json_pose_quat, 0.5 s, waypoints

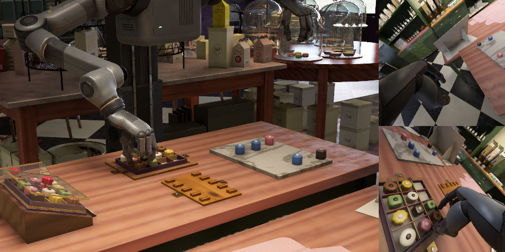R 459 -467 38, 1 1 -100, 94 35 1, 23, tips 17 18 124, 26 71 125, 6 44 74, -13 40 66. L 451 244 291, 0 0 -100, -100 0 0, 32, tips 17 -23 124, 26 -71 125, 6 -71 124, -15 -72 121. Camera 1509 -1359 506, -67 69 -27, 72 70 -1
{"right": {"position": [0.459, -0.467, 0.038], "rotation": [0.001, 0.571, 0.821, 0.007], "gripper": 0.023, "thumb": [0.017, 0.018, 0.124], "index": [0.026, 0.071, 0.125], "middle": [0.006, 0.044, 0.074], "ring": [-0.013, 0.040, 0.066]}, "left": {"position": [0.451, 0.244, 0.291], "rotation": [0.000, -0.707, 0.707, 0.000], "gripper": 0.032, "thumb": [0.017, -0.023, 0.124], "index": [0.026, -0.071, 0.125], "middle": [0.006, -0.071, 0.124], "ring": [-0.015, -0.072, 0.121]}}

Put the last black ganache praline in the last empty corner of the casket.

{"right": {"position": [0.488, -0.425, 0.088], "rotation": [0.006, 0.568, 0.823, 0.009], "gripper": 0.019, "thumb": [0.016, 0.022, 0.124], "middle": [0.006, 0.044, 0.075], "ring": [-0.013, 0.040, 0.067]}, "left": {"thumb": [0.017, -0.022, 0.124], "ring": [-0.015, -0.071, 0.121]}}
